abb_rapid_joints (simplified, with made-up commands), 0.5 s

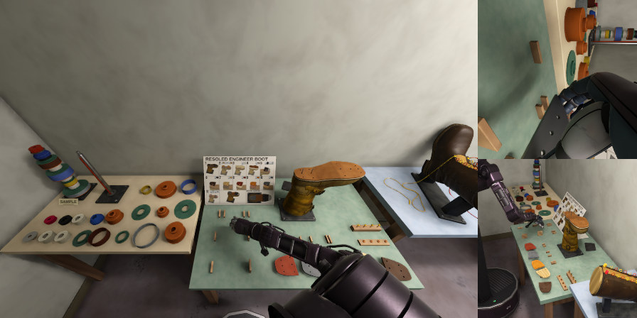R joints -3 40 -32 89 3 -13 -22, 441 -240 87, 59 -35 -73, 52 86 1, 75, tips 12 -9 104, 18 81 105, 4 76 106, -10 73 102, -23 74 91. Torso joints 770. Base. Camera 126 -43 820, 66 -38 -65, -50 -87 0
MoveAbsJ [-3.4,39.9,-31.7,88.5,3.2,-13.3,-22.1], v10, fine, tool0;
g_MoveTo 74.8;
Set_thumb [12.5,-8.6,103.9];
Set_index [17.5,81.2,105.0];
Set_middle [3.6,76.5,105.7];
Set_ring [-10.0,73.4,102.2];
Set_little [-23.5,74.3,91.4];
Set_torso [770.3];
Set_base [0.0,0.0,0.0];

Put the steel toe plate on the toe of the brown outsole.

MoveAbsJ [-3.4,39.9,-31.7,88.6,3.2,-13.4,-22.1], v300, fine, tool0;
g_MoveTo 59.8;
Set_thumb [12.6,6.5,106.9];
Set_index [17.6,67.4,106.0];
Set_middle [3.6,74.1,105.5];
Set_ring [-10.0,73.2,102.2];
Set_little [-23.4,74.2,91.5];
Set_base [-72.6,-126.1,-0.1];
